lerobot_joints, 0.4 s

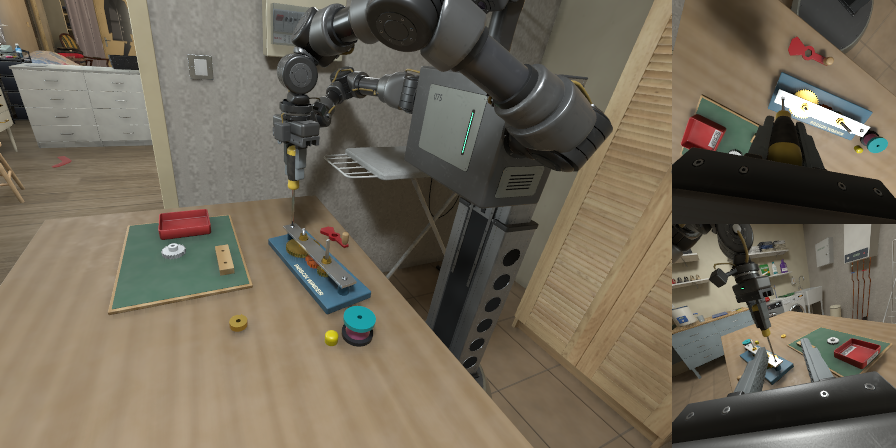R joints 93 77 -123 126 18 17 -108, 476 -236 216, 45 89 -4, 89 -45 0, 46. L joints 120 -5 -111 85 -69 32 24, 510 -20 201, 0 0 -100, -40 92 0, 29. Torso joints 706. Base. Camera 673 698 462, -32 -82 -47, -94 32 8
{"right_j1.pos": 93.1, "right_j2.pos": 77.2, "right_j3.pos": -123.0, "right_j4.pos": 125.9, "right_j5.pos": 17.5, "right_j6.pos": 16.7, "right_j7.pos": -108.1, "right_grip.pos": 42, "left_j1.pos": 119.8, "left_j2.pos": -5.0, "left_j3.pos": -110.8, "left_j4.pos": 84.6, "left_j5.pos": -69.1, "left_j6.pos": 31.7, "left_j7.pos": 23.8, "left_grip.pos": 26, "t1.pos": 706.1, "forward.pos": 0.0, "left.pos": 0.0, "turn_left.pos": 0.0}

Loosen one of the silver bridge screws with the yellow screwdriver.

{"right_j1.pos": 93.2, "right_j2.pos": 77.2, "right_j3.pos": -122.9, "right_j4.pos": 125.8, "right_j5.pos": 17.4, "right_j6.pos": 16.8, "right_j7.pos": -107.9, "right_grip.pos": 42, "left_j1.pos": 118.8, "left_j2.pos": -5.3, "left_j3.pos": -109.7, "left_j4.pos": 84.0, "left_j5.pos": -70.5, "left_j6.pos": 30.9, "left_j7.pos": 76.3, "left_grip.pos": 0, "t1.pos": 705.5, "forward.pos": 0.0, "left.pos": 0.0, "turn_left.pos": 0.0}
